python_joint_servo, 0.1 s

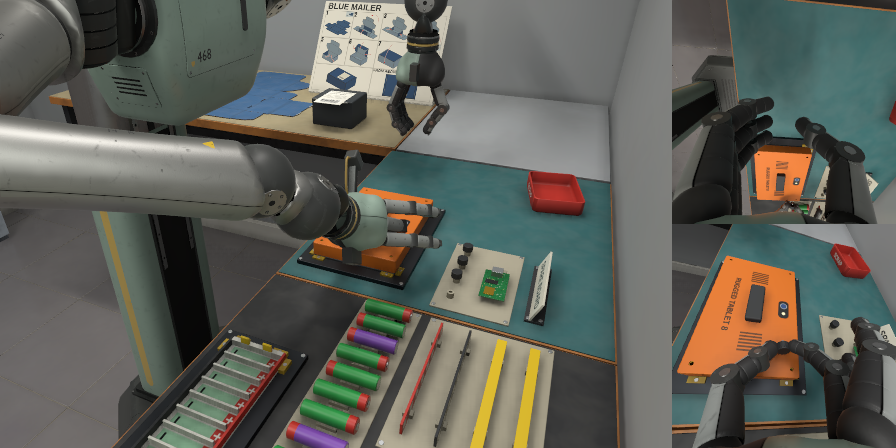R joints 76 67 -99 121 -26 13 129, 456 -87 66, 13 81 -57, 95 6 30, 10, tips 0 -16 145, 23 80 144, 0 12 147, -23 78 145. L joints 130 49 -127 132 -70 15 -13, 406 245 123, 0 0 -100, 100 0 0, 26, tips 0 23 145, 23 -20 146, 0 -21 147, -23 -20 147. Torso joints 661. Base. Camera 669 -722 467, -36 79 -50, 91 41 -1
right.servo_j([1.335, 1.162, -1.733, 2.120, -0.451, 0.220, 2.255])
right.gripper.move(0.010)
right.move_thumb(0.000, -0.016, 0.145)
right.move_index(0.023, 0.080, 0.144)
right.move_middle(0.000, 0.012, 0.147)
right.move_ring(-0.023, 0.078, 0.145)
left.servo_j([2.265, 0.862, -2.218, 2.303, -1.221, 0.262, -0.226])
left.gripper.move(0.026)
left.move_thumb(0.000, 0.023, 0.145)
left.move_index(0.023, -0.020, 0.146)
left.move_middle(0.000, -0.021, 0.147)
left.move_ring(-0.023, -0.020, 0.147)
torso.move(0.661)
base.move(0.000, 0.000, 0.000)

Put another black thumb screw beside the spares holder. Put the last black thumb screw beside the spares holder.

right.servo_j([1.438, 1.089, -1.741, 2.072, -0.603, 0.220, 2.046])
right.gripper.move(0.000)
right.move_thumb(0.000, -0.007, 0.142)
right.move_index(0.023, 0.078, 0.145)
right.move_middle(0.000, 0.000, 0.141)
left.servo_j([2.266, 0.863, -2.218, 2.305, -1.221, 0.262, -0.226])
left.gripper.move(0.025)
left.move_thumb(0.000, 0.022, 0.144)
left.move_index(0.023, -0.020, 0.147)
left.move_ring(-0.023, -0.020, 0.146)
